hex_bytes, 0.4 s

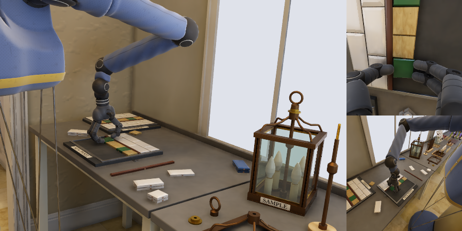R -287 527 1717, 11 99 9, -78 14 -61, 42, tips 0 -35 159, 15 29 160, -15 30 160. Base. Camera 553, 1 22 98, 100 -6 0

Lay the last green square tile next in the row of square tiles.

80B7B580A800800800B2F8007D980980084E80780084F808800800800
